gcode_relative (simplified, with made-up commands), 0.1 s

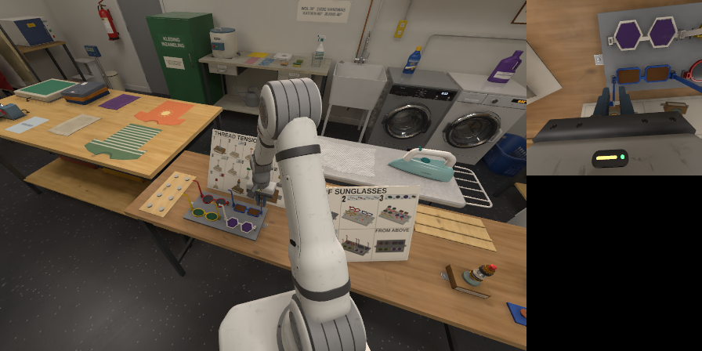R 544 16 939, -2 1 -100, 52 85 0, 16. Base. Head -13 44. Camera 4 132 1637, 70 -16 -69, -22 -97 0

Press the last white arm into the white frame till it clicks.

G4 P0
